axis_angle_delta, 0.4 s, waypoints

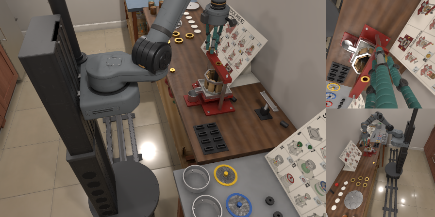R 547 233 1034, 1 0 -100, 31 95 0, 27. Base. Camera 108 -682 1648, 15 68 -72, 98 -22 -1

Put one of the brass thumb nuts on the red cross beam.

position: -0.1 0.0 -0.3; rotation: 0.08 0.57 -0.82 0.8; gripper: 1.8
base: 0.0 0.0 0.0
